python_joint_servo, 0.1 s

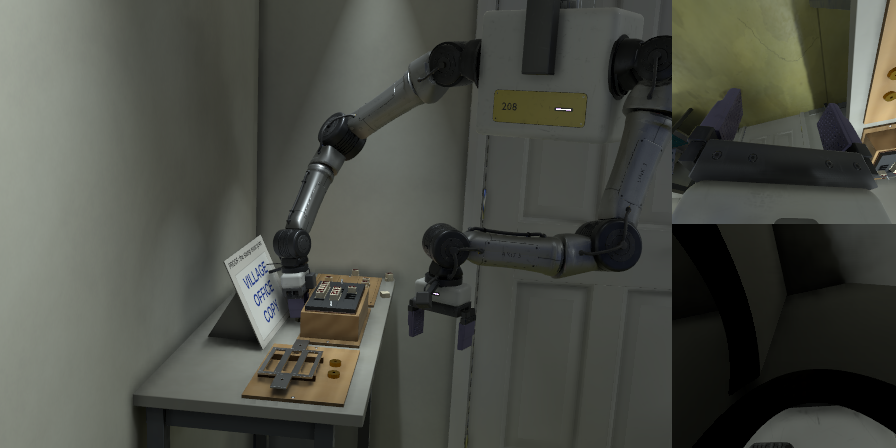R joints -4 62 -46 76 75 -43 65, 239 -527 22, -6 13 -99, -90 -44 0, 36. L joints 21 -1 -42 80 14 -96 41, 449 -2 139, 0 0 -100, 0 -100 0, 94. Torso joints 596. Base. Camera 1644 666 612, -78 -60 -19, -62 79 3
right.servo_j([-0.064, 1.088, -0.795, 1.329, 1.305, -0.748, 1.138])
right.gripper.move(0.036)
left.servo_j([0.375, -0.012, -0.730, 1.390, 0.240, -1.679, 0.724])
left.gripper.move(0.094)
torso.move(0.596)
base.move(0.000, 0.000, 0.000)

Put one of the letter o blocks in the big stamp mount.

right.servo_j([-0.060, 1.079, -0.796, 1.315, 1.304, -0.747, 1.130])
